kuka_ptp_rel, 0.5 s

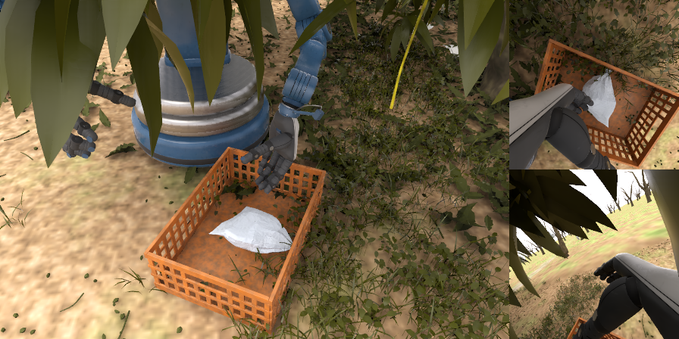R joints 24 46 -40 109 31 -27 90, 769 -128 557, 28 84 -46, 96 -28 5, 136, tips 21 -15 175, 30 148 177, 6 149 178, -18 150 173, -40 147 146. L joints 4 27 -18 98 44 -72 139, 656 196 276, 47 -76 -44, 23 -38 90, 136, tips 21 15 175, 30 -151 176, 6 -149 178, -18 -150 173, -40 -147 146. Torso joints 28. Camera 1438 125 956, -76 6 -64, 9 100 -1

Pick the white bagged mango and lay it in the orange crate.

L: PTP_REL {A1 0.93, A2 1.61, A3 0.74, A4 5.62, A5 1.01, A6 -4.76, A7 3.77}
